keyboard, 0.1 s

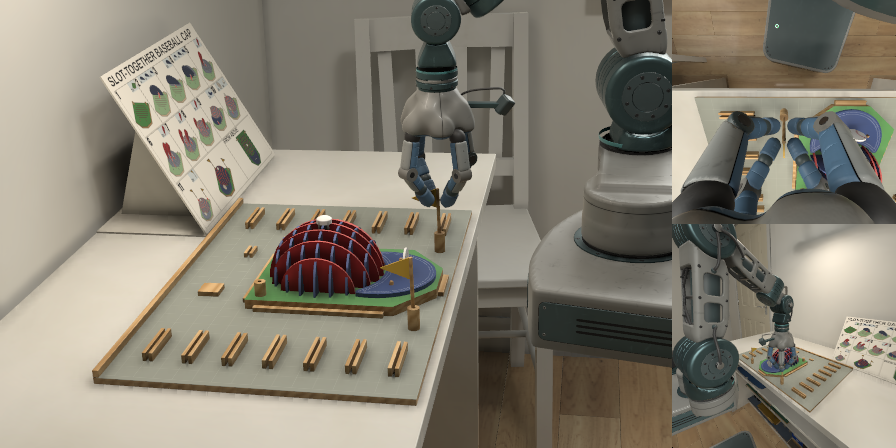R 124 563 1559, 0 100 0, -84 0 -54, 21, tips 0 -20 158, 20 0 157, 0 20 158, -20 0 157. Base. Camera 1426, -2 36 93, 100 5 0

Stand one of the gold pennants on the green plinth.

> f1
